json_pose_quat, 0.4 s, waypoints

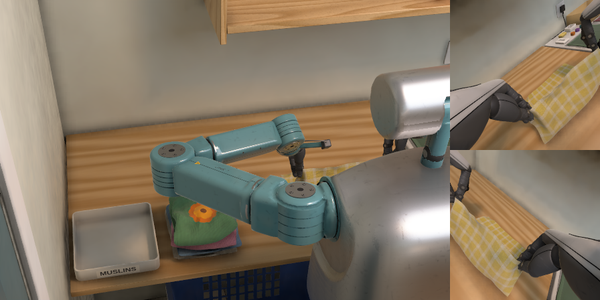R 440 -138 127, -12 19 -98, 98 18 -8, 0, tips 13 46 123, 22 49 125, 5 51 127. L 440 107 126, -11 -19 -98, -98 17 8, 0, tips 16 -44 125, 22 -53 127, 5 -44 124. Base. Camera -742 553 1234, 75 -16 -64, -20 -98 1
{"right": {"position": [0.440, -0.138, 0.127], "rotation": [0.106, -0.640, -0.760, -0.036], "gripper": 0.000, "thumb": [0.013, 0.046, 0.123], "index": [0.022, 0.049, 0.125], "middle": [0.005, 0.051, 0.127]}, "left": {"position": [0.440, 0.107, 0.126], "rotation": [0.105, 0.644, -0.757, 0.035], "gripper": 0.000, "thumb": [0.016, -0.044, 0.125], "index": [0.022, -0.053, 0.127], "middle": [0.005, -0.044, 0.124]}, "base": [0.000, 0.000, 0.000]}

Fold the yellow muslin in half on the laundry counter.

{"right": {"position": [0.475, -0.140, 0.112], "rotation": [0.115, -0.642, -0.758, -0.022], "thumb": [0.020, 0.076, 0.107], "index": [0.018, 0.026, 0.113], "middle": [0.005, 0.037, 0.119]}, "left": {"position": [0.476, 0.108, 0.112], "rotation": [0.116, 0.645, -0.755, 0.024], "thumb": [0.019, -0.081, 0.106], "index": [0.019, -0.026, 0.113], "middle": [0.005, -0.035, 0.118]}}
